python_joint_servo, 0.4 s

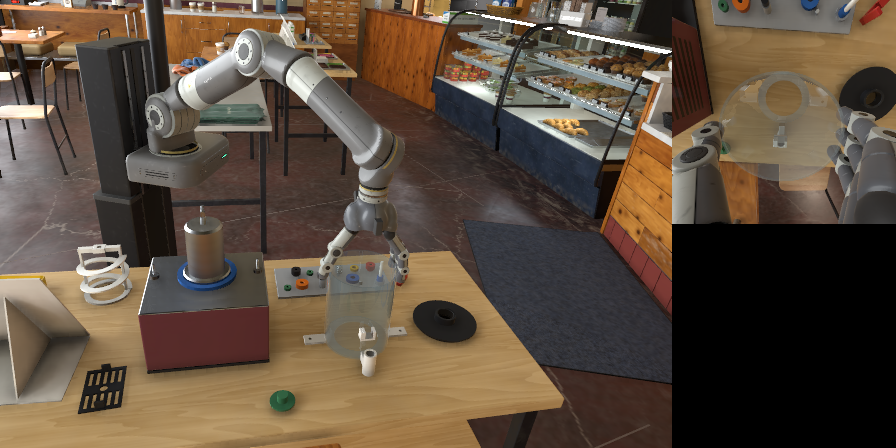R joints 19 53 -15 63 -10 78 -80, 683 -320 199, -1 0 -100, 91 41 -1, 152, tips 0 -94 175, 30 77 178, 0 83 178, -30 77 179. Torso joints 773. Base. Camera 782 -1232 787, -16 87 -47, 97 21 6
arm.servo_j([0.338, 0.924, -0.255, 1.095, -0.173, 1.364, -1.390])
arm.gripper.move(0.152)
arm.move_thumb(0.000, -0.094, 0.175)
arm.move_index(0.030, 0.077, 0.178)
arm.move_middle(0.000, 0.083, 0.178)
arm.move_ring(-0.030, 0.077, 0.179)
torso.move(0.773)
base.move(0.000, 0.000, 0.000)

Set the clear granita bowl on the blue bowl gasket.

arm.servo_j([0.311, 0.785, -0.308, 1.185, -0.174, 1.429, -1.249])
arm.gripper.move(0.139)
arm.move_thumb(0.000, -0.062, 0.184)
arm.move_index(0.030, 0.061, 0.181)
arm.move_middle(0.000, 0.063, 0.182)
arm.move_ring(-0.030, 0.061, 0.181)
